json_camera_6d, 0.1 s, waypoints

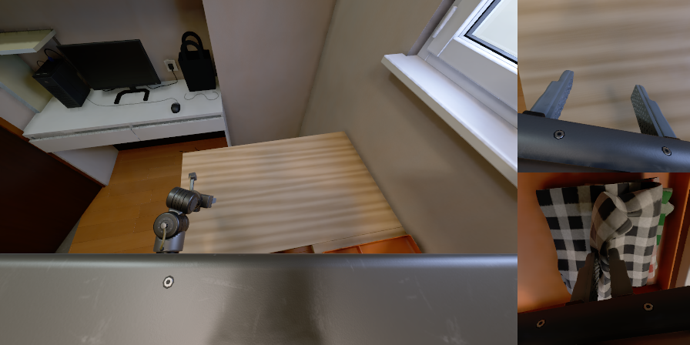R 578 432 646, 6 69 72, 32 67 -67, 14. L -233 114 752, 3 13 99, 98 17 -5, 70. Base. Head 0 58. Camera 844, 0 -53 -85
{"right": {"position": [0.578, 0.432, 0.646], "rotation": [0.946, -0.267, 0.183, 0.319, 0.671, -0.669], "gripper": 0.014}, "left": {"position": [-0.233, 0.114, 0.752], "rotation": [0.179, -0.977, 0.118, 0.983, 0.174, -0.051], "gripper": 0.070}, "base": [0.000, 0.000, 0.000], "head": [0.000, 1.014]}

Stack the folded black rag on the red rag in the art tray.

{"right": {"position": [0.578, 0.427, 0.648], "rotation": [0.954, -0.248, 0.168, 0.296, 0.703, -0.647], "gripper": 0.026}, "left": {"position": [-0.233, 0.115, 0.752], "rotation": [0.179, -0.976, 0.120, 0.983, 0.174, -0.053], "gripper": 0.070}, "base": [0.000, 0.000, 0.000], "head": [-0.009, 1.012]}
